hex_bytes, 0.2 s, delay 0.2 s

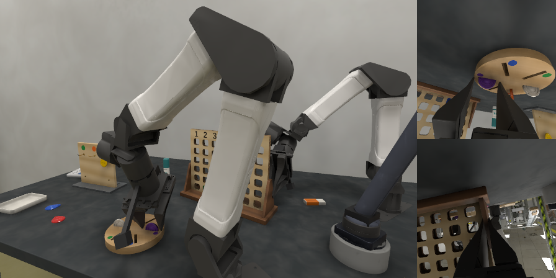R 184 257 567, -51 48 -72, 82 -1 -58, 8. L -136 284 452, 11 86 49, -98 1 20, 46. Camera 317, 0 17 99, 100 0 0

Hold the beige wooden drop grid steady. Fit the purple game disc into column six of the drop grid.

800800800800800800FFF7F081E80B7EA7F080C9F3
